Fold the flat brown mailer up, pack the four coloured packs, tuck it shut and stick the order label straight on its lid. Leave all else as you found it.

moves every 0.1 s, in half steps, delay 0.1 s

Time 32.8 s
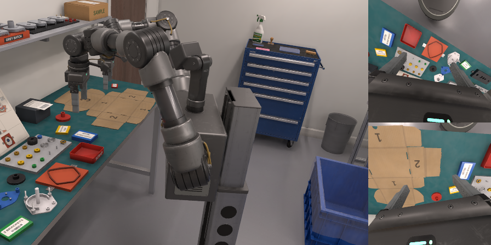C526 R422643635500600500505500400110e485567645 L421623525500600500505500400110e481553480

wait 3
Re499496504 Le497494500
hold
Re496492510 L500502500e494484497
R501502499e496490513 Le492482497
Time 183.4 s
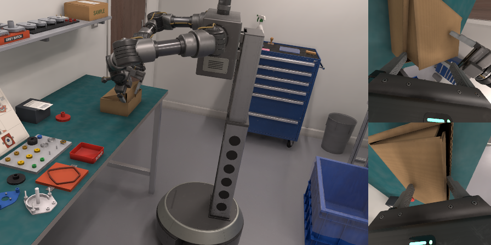C526 R438670691471592474595525482083e466585767 L441663670513571569514430570109e454584571

R506502500500500494528
R514502497499500490500
R518502496497502489500
R518500496497502489500 L499506499
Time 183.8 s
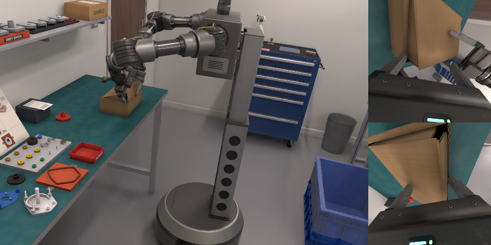C526 R440670691474593474596522482101e466585767 L441663670513571569514430570109e454584571

R516498496499500484500 L496482484
R514500497496498479500 L492458466
R514502497495500474500 L488448447e524456452
R516504496495500474500 L489454433
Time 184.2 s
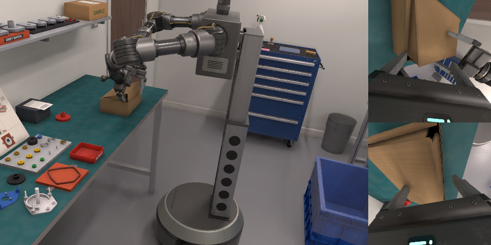C526 R442670690483594472597512481110e466585767 L440660667514571569514430570110e455581567

R517516495495500472500 L489462428
R516526496495500472500 L487466426
R511522497496500479500 L484468426
R506504500 L479472429497496497460
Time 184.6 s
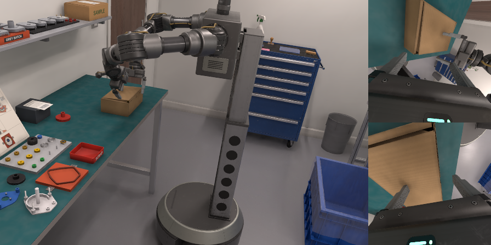C526 R445672690500595469598494480110e466587766 L437651652513571569514429569110e461574556

R504466507509498497500e492462489 L446486441486476491460
R502430520518498499500e486428480 L410500456473454484460
R492420549524498502500e490418493 L389508465468440481460
R483436580524498502500e501428516 L383510465466434482460
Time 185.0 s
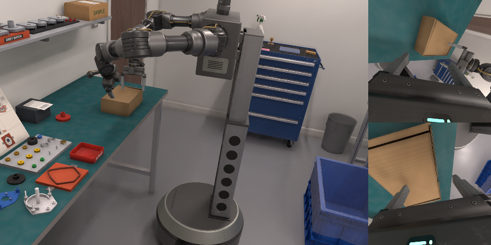C526 R445666691503596474598492481110e465580764 L427648640507576565499435576093e464570553

R480450600524500502500e508434526 L383512465471432487465
R481456604523500503500e512422527 L383508465473432490500
R480456603523498503500e514424523 L385508464477430494500
R481458596521498502500e515424516 L385508461480428497500
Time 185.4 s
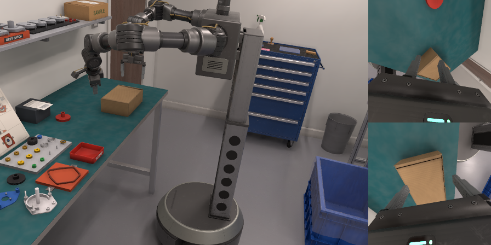C526 R442654709501599490598497480110e466566768 L403650632490588547456454577044e457567563

R489474561514500500500e510450504 L385510461483426500500
Re504476499 L383508462484426504500
L383506462489426508500
R500502500 L389506463493428513500
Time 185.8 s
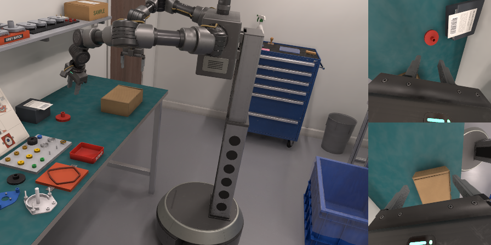C526 R439648723500600500598500481110e468555771 L380651624472592526422462550044e451567577

L399504467495434515500
L414504471497444514500
L435502479498458513500
L456502486498472510500
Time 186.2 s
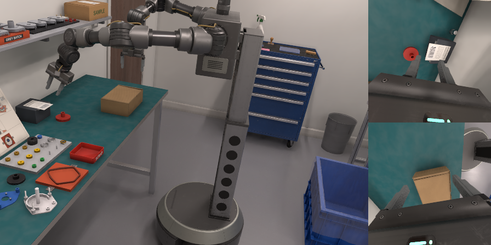C526 R439649723500600500598500481110e468555771 L359652617457590507411457512044e446573593

L477500494498486507500
L493502498499494501500
hold
hold
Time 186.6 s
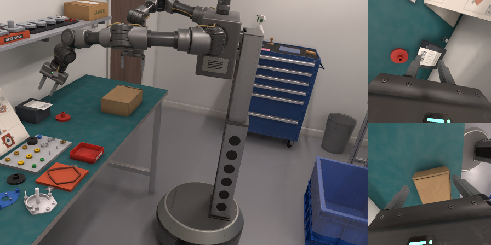C526 R439649723500600500598500481110e468555771 L354652615453588501412453501044e445576601

hold
hold
hold
R503498500
hold
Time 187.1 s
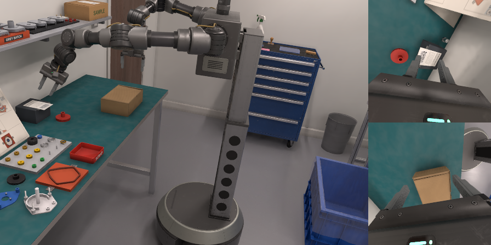C526 R439649723500600500598500481110e468555771 L354652615453588500412453501044e445576601

hold
hold
L505520509512518513500
L512534519526536527500
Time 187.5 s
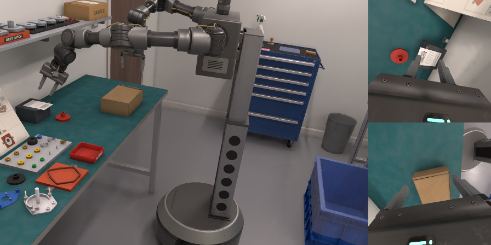C526 R440649723500600500598500481110e468555771 L353652616453588501412453501044e445576601

L521540519535544539500
L522536520536544543500
L522538523534542547500
L516536526532540547500
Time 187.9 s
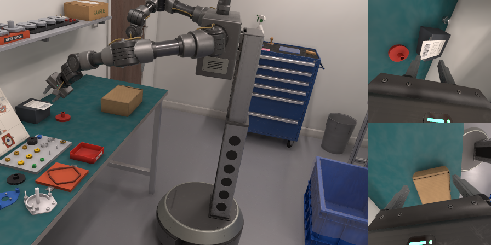C526 R440648722500600500598500481110e468555771 L357660620437570535429430512044e452585575

L505548520522528534500
L490560513511514520500
L474548511
L462522509
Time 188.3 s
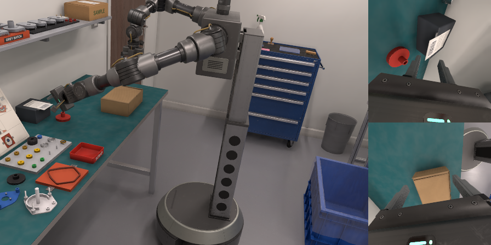C526 R440649723500600500598500481110e468555771 L357671623433551554447416513044e458602571

L456504509
L460502511500498500496
L474500508
L489500503500500500500
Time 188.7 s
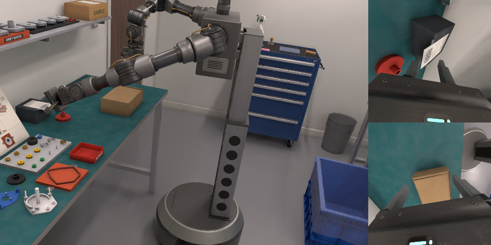C526 R440649723500600500598500481110e468555771 L349672625432550554447416512043e455608586

R501500499 L497500497500500500496
hold
L501498501500500500496
L501498501
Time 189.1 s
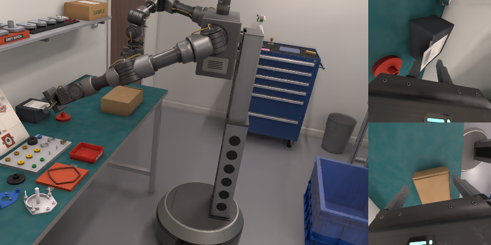C526 R440649722500600500598500481110e468555771 L348672625432550554447416512031e454609589

L500500500500500500496
L500500500
L500500500500500500496
hold
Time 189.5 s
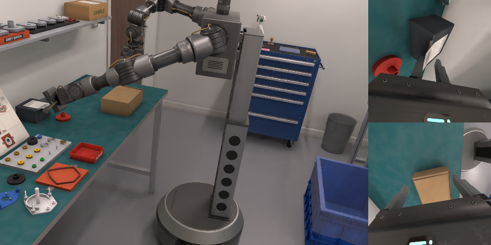C526 R440649723500600500598500481110e468555771 L348672625432550554447416512023e454609589

L500500500500500500496
hold
L501500501500500500496
hold
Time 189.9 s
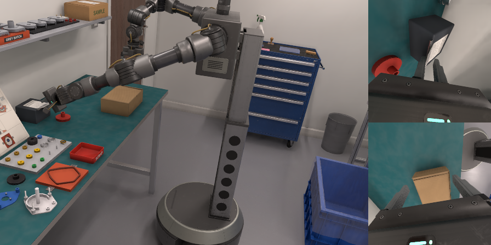C526 R440649723500600500598500481110e468555771 L348672625432550554447416512015e454609589

L501498499500500500496
hold
L500498500500500500497
L500500500
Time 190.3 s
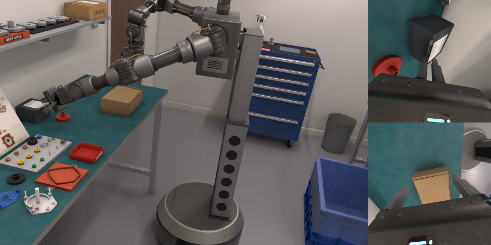C526 R440649723500600500598500481110e468555771 L348672625432550554447416512007e454608589

L500500500500500500497
L500500500
hold
hold
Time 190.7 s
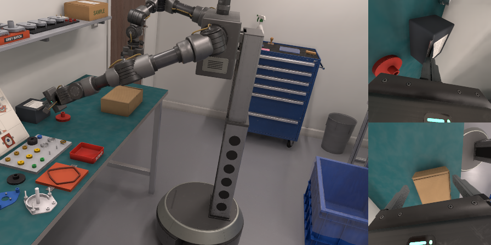C526 R440649723500600500598500481110e468555771 L348672625432550554447416512000e454608589

hold
hold
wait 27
L503476500
L506452500
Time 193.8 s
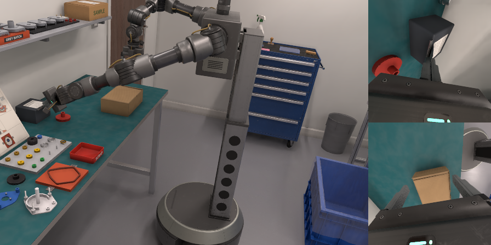C526 R440649723500600500598500481110e468555771 L348672625432550554447416512000e454608589

L510438499
L511438497
L509444497
L506454497
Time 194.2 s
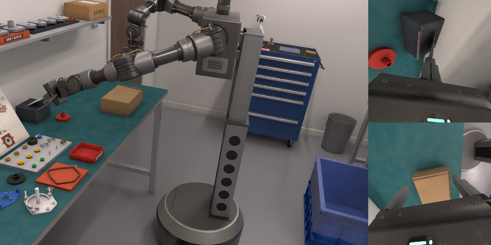C526 R440649723500600500598500481110e468555771 L349662625432550554447416512000e454600578

L503468500
L503478500
L503486500
L501494499
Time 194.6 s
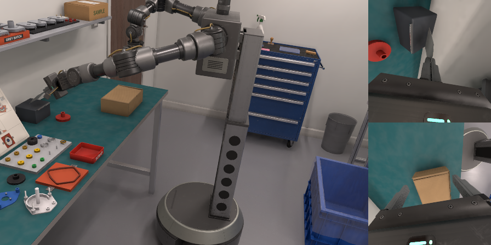C526 R440649723500600500598500481110e468555771 L350654625432550554447416512000e455594573

hold
hold
hold
L536500529e508488476
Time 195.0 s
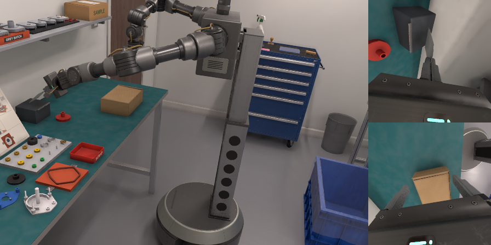C526 R440649723500600500598500481110e468555771 L350654625432550554447416512000e455594573

L574500557
L595498570
L596496571
L595498573
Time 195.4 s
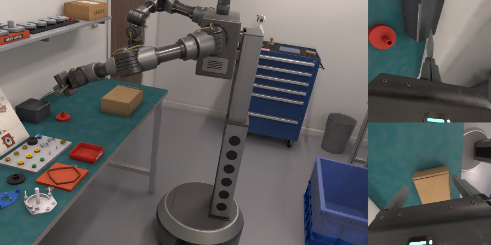C526 R440649723500600500598500481110e468555771 L362654634432550553447416512000e458592566

L592500572
L591500571500500497500e503504497
L592500572e499504504
L592498572e496506510
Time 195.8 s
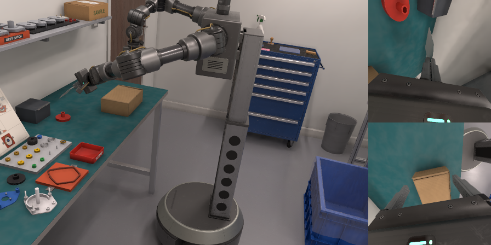C526 R440649723500600500598500481110e468555771 L381654648432551553447416512000e460593562

L592500572e493514518
L591500571500500500500
L591500571
L593500571
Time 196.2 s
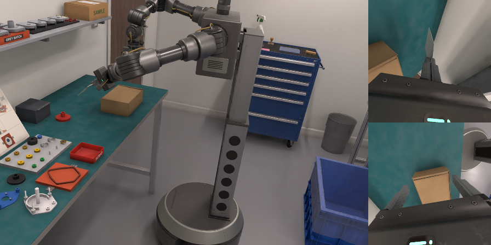C526 R440649723500600500598500481110e468555771 L400653663432551553446417512000e459595565

L593500571e485526545
L593498571
L591498571
L591500571
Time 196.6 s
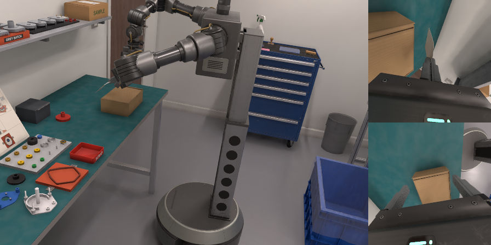C526 R440649723500600500598500481110e468555771 L419653677432551553446417512000e456601574

L586504567499500499500e487536573
L559518544e492526558
R497502494499500501460 L525532517e498518532
R484512463489500503460 L510542499e504520518
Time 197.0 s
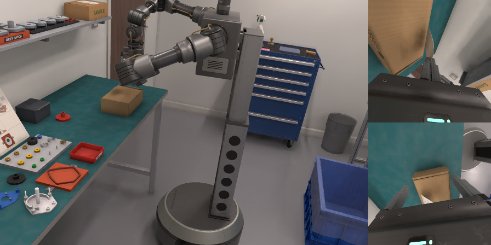C526 R440649723500600500598500481110e468555771 L435654690433552553446417512000e454608587

R469526427477500505460 L514542495e505522517
R461536410470502507460 L520542492e507526519
R464542410469502505460 L521542493e509530521
R469550419477502505466 L520540498
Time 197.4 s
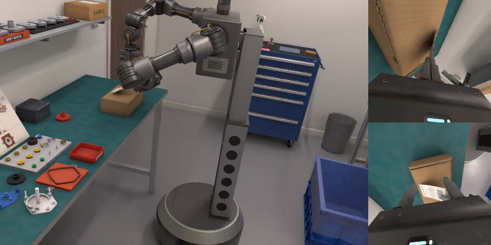C526 R435653711497599487598500480062e466561768 L438663689433552553445417512000e455613591

R475560427487500504500 L516538499e520540509
R482570432 L509526497
R487574440 L503510497
R494562462
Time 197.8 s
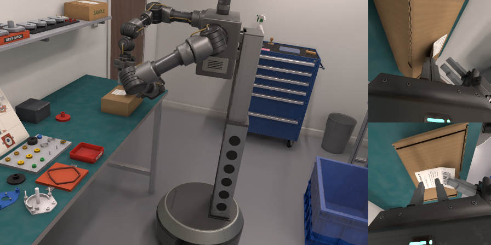C526 R429665696495597476598500480028e463573759 L442670689433552553446417512000e458619593

R499546487
R501524501
hold
hold
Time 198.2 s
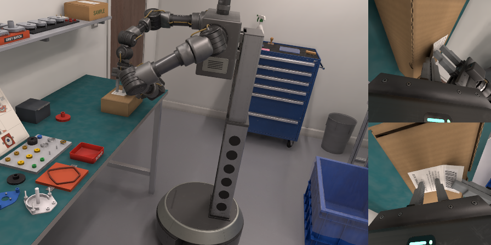C526 R428673691495597476598500480028e463580754 L442671688433552552446417513001e458619592

L500494503503500500513
L500490503
hold
L500496497
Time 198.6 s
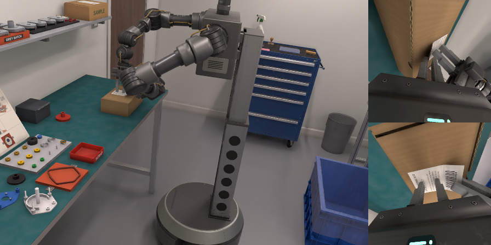C526 R428673691495597476598500480028e463580754 L442670688433552553446417512013e458619592

L513488488e507510493
R503512503 L529474478e524534485
R514498500 L537466472e540556484
R528486498 L532464467500500500540e558568477
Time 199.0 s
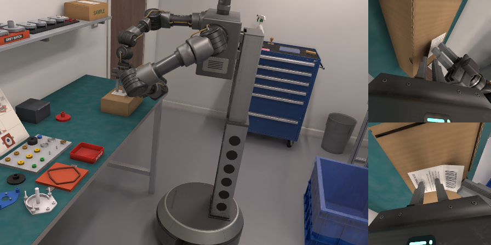C526 R428673691495597476598500480028e463580754 L445667686433552553446417512013e460622591

R544482491 L514458454499498501540e548546454
R550490491 L493450440499498501540e524496433
R537514492 L481446435501498501540
R513530496 L477446436501500501538
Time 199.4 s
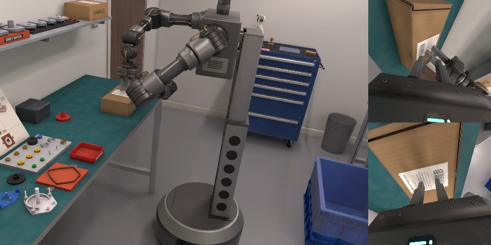C526 R436671690495597476598500480028e463578757 L448658677433552552445417512039e468629582

R501526499 L477448436
R499506501500500500540 L477446436
R500474503500500497540 L479448437e474342433
R501436510e501448516 L480452439e493352438
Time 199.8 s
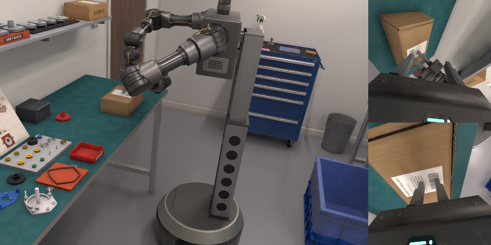C526 R438674689494597476598501480028e463580757 L444647664432551553446417512077e462606567

R509416530500500500489 L489470460e501404460
R522424551500500500524 Le503458486
R528436570 L504498501
R528442578
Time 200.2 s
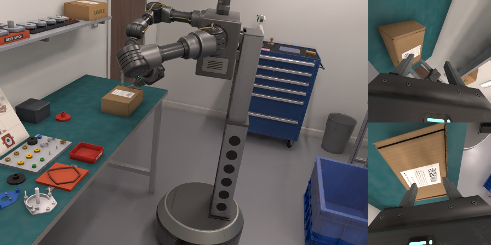C526 R440660694495597477598500479057e464570764 L441641655432551553446417511077e462587558

R528448578500500500500
R528448576
R527452566
R523462556e532468550
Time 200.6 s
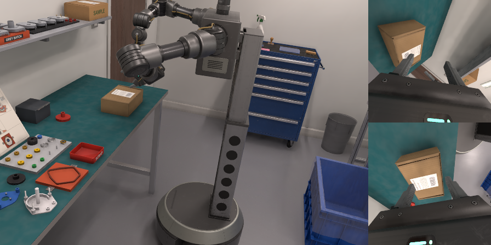C526 R445649710494597476598501479077e471562780 L441641656433552553446417512077e462587558

R518472541
R511482528
R505490514
hold
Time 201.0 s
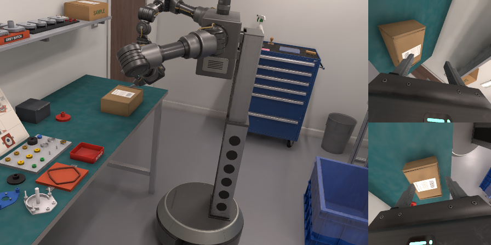C526 R449643719495597476598500479077e476557789 L442641656432552553446417512077e462587558

hold
hold
hold
L500500500
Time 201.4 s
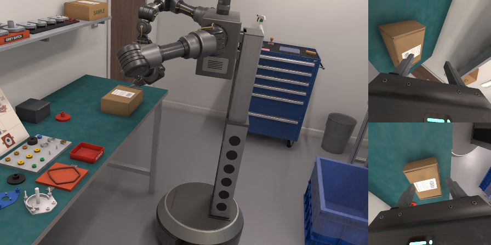C526 R449642720495597476598500479077e477556790 L441641656432552553446417512077e462587558

hold
hold
hold
hold
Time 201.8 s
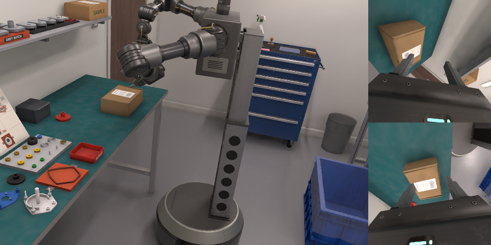C526 R449642720495597476598500479077e477556790 L441641656433552553446417512077e462587558

hold
hold
hold
hold
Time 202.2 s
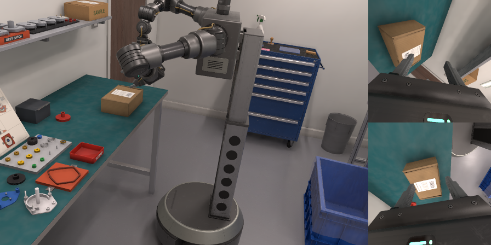C526 R449642720495597476598500479077e477556790 L441641656432552553446417512077e462587558

done
